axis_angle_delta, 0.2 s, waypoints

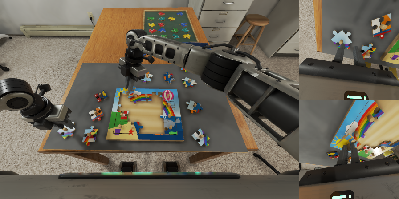R 456 94 80, -26 25 -93, -70 -72 0, 10. L 279 322 67, 0 0 -100, 3 -100 0, 26. Base. Head 0 57. Camera 110 0 514, 54 0 -84, 0 -100 0

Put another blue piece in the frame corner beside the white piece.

right position: -1.1 2.1 -0.3; rotation: 0.00 -0.05 1.00 10.5; gripper: 0.0
left position: 0.0 2.3 -0.3; rotation: 0.87 -0.30 0.39 0.1
base: 0.0 0.0 0.0
